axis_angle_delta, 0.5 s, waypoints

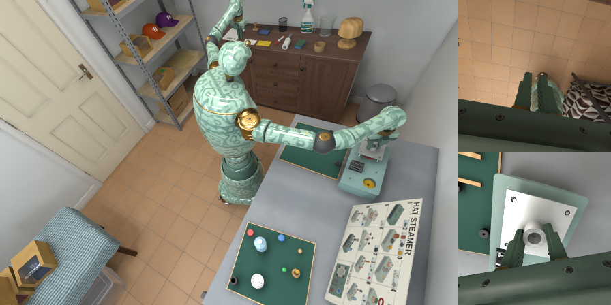R 578 -485 124, 0 0 -100, 92 -40 0, 31. L 364 659 233, -1 0 -100, 62 -78 -1, 11. Base. Camera -110 -863 1072, 4 58 -81, 92 -34 -19

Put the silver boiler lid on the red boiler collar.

right position: -0.1 0.0 -1.7; gripper: 4.1
left position: 0.0 0.0 0.0
base: 0.0 0.0 0.0
